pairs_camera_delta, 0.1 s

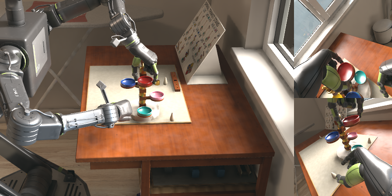R -128 43 1712, -43 15 89, 86 -24 45, 19, tips 15 23 124, 15 71 125, 7 43 74, -10 40 66, -21 39 60. L -7 -70 1696, -2 87 50, -95 -18 27, 37, tips 15 -12 124, 15 -82 125, 6 -45 62, -10 -43 56, -22 -42 51. Base. Camera 982, 2 -86 -50

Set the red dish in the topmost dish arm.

R: position x=+0 y=+0 z=+0 grip=+1 thumb thumb_x=+0 thumb_y=+0 thumb_z=+0 index index_x=+0 index_y=+0 index_z=+0 middle middle_x=+0 middle_y=+0 middle_z=-1 ring ring_x=+0 ring_y=+0 ring_z=+0 little little_x=+0 little_y=+0 little_z=+0 | L: position x=+1 y=-17 z=-6 rotation rx=-0.1 ry=+0.1 rz=-0.1 grip=+7 thumb thumb_x=+0 thumb_y=+7 thumb_z=+0 index index_x=+0 index_y=-7 index_z=+0 middle middle_x=+0 middle_y=+0 middle_z=+2 ring ring_x=+0 ring_y=+1 ring_z=+2 little little_x=+1 little_y=+1 little_z=+1 | base forward=+0 left=+0 turn_left=+0.0
